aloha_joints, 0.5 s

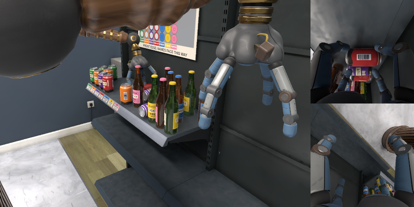R joints 93 91 -78 105 94 -101 -78, 504 -646 299, 0 0 -100, 0 100 0, 195, tips 0 -110 179, 109 0 179, 0 109 179, -109 0 179. L joints 44 82 -100 75 101 -67 -103, 804 241 63, 3 -34 -94, 65 72 -24, 107, tips 0 63 179, 63 0 179, 0 -63 179, -64 0 179. Torso joints 512. Base. Camera 81 -921 502, 53 76 -38, 82 -57 1
[0.766, 1.424, -1.738, 1.301, 1.771, -1.173, -1.800, 0.55, 0.000, 0.063, 0.179, 0.063, 0.000, 0.179, 0.000, -0.063, 0.179, -0.064, 0.000, 0.179, 1.631, 1.582, -1.370, 1.837, 1.636, -1.760, -1.358, 1.00, 0.000, -0.110, 0.179, 0.109, 0.000, 0.179, 0.000, 0.109, 0.179, -0.109, 0.000, 0.179, 0.512, 0.000, 0.000, 0.000]

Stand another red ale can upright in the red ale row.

[0.745, 1.392, -1.758, 1.278, 1.750, -1.140, -1.802, 0.51, 0.000, 0.059, 0.179, 0.056, 0.000, 0.179, 0.000, -0.060, 0.179, -0.059, 0.000, 0.179, 1.631, 1.583, -1.369, 1.838, 1.636, -1.760, -1.357, 1.00, 0.000, -0.110, 0.179, 0.109, 0.000, 0.179, 0.000, 0.109, 0.179, -0.109, 0.000, 0.179, 0.512, 0.000, 0.000, 0.000]
